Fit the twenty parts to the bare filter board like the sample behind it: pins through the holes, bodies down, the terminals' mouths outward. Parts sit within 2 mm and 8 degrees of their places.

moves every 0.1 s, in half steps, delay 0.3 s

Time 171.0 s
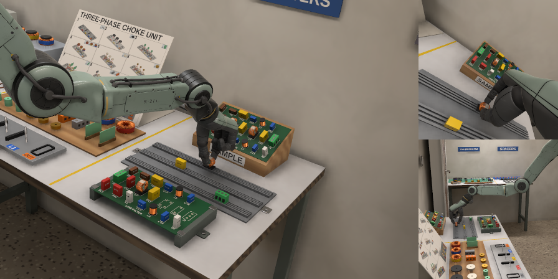C526 R520645517502600502564497577004t520539649i522570651m508552590r487548579e435575439

Rt501516494i502484493m500499496r500500496
Rt502517494i503483493
R500492500t502518495i503483494m500500496r500500497
R499482496500502500500m500500496r500500497
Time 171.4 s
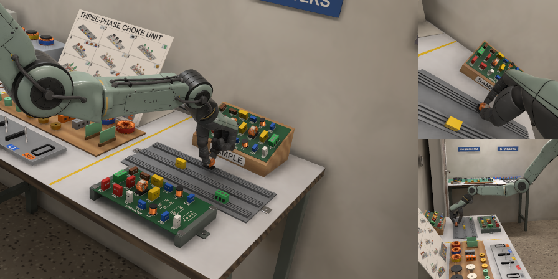C526 R520645517502600502564497577001t520540648i522569650m508552587r487548576e435575439

R492474483500512500500m500500496r500500497
R484470468500526500500m500500496r500501497
R475468452501540499500t501516494m500500496r500501497
R470468441501550499500
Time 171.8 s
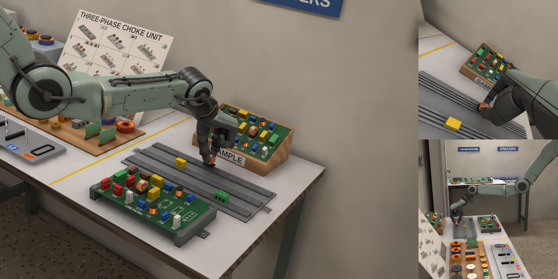C526 R519641514502600502569497572001t520541648i522569650m508552582r487548573e433577438

R468474432500558500500m500500497r500501497
R468476429497562500500
R465480426497564500500t502516495m500501498
R464482425497566500500r499502498
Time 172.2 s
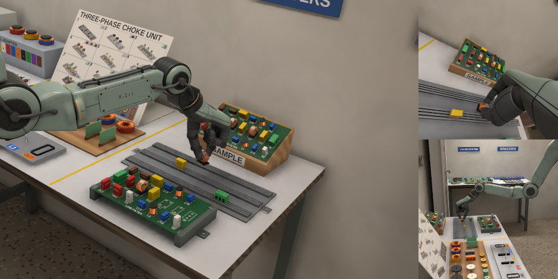C526 R513635503503600503589496545001t519541648i522569650m508552579r487550570e420585430

R464486422497566500500
R464490422497566500500t503516495m500501499
R464496422497566500500
R465502423497566500500
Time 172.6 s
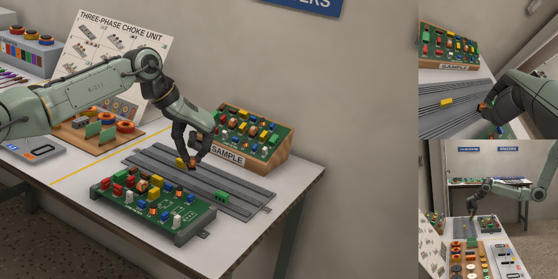C526 R505631486504600501600496497001t519541648i522569650m508553577r486552567e410588425

R468510432496560501500
R471520442497552503500
R481528458499538501500
R490534474497522500500
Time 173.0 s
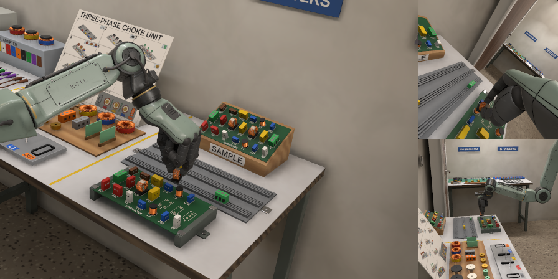C526 R497631468505600498585495447002t520541648i522569650m508554576r486552567e406590422

R495528488497510503500
R497518497499504501500
R500508500
hold
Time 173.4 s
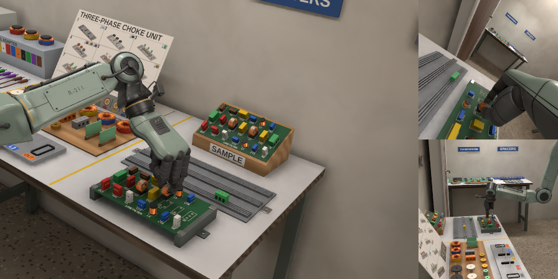C526 R495637463504600496576495435002t520541648i522569650m508554576r486552567e405590422

hold
hold
R500500500
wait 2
R499502499
R500504497
R501506499
R500508500
